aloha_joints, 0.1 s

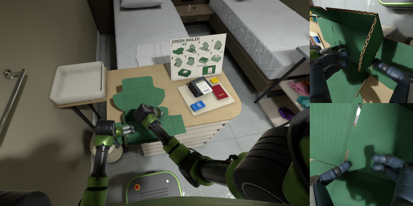R joints -30 6 87 -41 -94 -86, 481 -72 3, 5 0 -100, -42 91 -2, 46, tips 0 -32 129, 12 31 130, -12 31 131. L joints -11 -13 113 -5 -92 -72, 418 90 46, 20 -59 -78, 0 80 -60, 46, tips 0 33 130, 12 -31 131, -12 -31 131. Torso joints 693. Base. Head -10 58. Camera 97 -11 864, 52 -9 -85, -17 -98 0
[-0.192, -0.220, 1.967, -0.092, -1.608, -1.260, 0.37, 0.000, 0.033, 0.130, 0.012, -0.031, 0.131, -0.012, -0.031, 0.131, -0.530, 0.098, 1.523, -0.718, -1.638, -1.499, 0.36, 0.000, -0.032, 0.129, 0.012, 0.031, 0.130, -0.012, 0.031, 0.131, 0.693, 0.000, 0.000, 0.000, -0.175, 1.014]

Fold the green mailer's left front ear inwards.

[-0.267, -0.172, 1.930, -0.081, -1.647, -1.331, 0.36, 0.000, 0.032, 0.130, 0.012, -0.031, 0.130, -0.012, -0.031, 0.130, -0.532, 0.091, 1.496, -0.720, -1.609, -1.480, 0.43, 0.000, -0.035, 0.131, 0.012, 0.042, 0.136, -0.012, 0.032, 0.131, 0.692, 0.000, 0.000, 0.000, -0.173, 1.014]
